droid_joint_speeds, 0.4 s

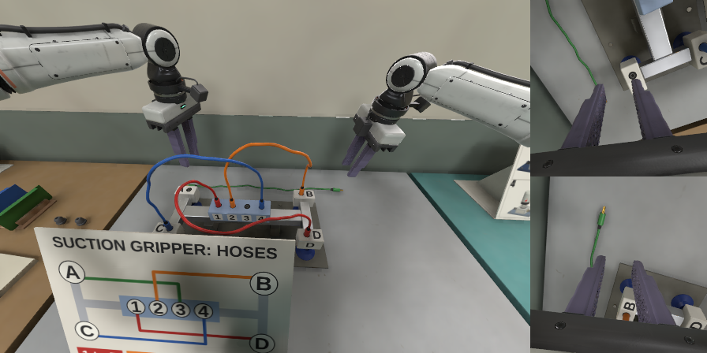R joints 95 41 -85 81 91 -90 -56, 566 -239 181, 12 8 -99, -99 -9 -12, 36. L joints 112 33 -107 75 105 -92 -66, 552 231 217, 2 7 -100, -96 28 0, 36. Torso joints 406. Base. Head 2 43. Camera 153 2 520, 73 2 -68, 3 -100 0

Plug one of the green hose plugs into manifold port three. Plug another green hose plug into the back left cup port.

[0.02, -0.64, -0.39, -0.53, -0.57, -0.20, -0.17, 0.72, -0.15, -0.26, -0.23, -0.36, -0.39, 0.02, 0.05, 0.72, -0.001, 0.000, 0.000, 0.000, 0.00, 0.00]
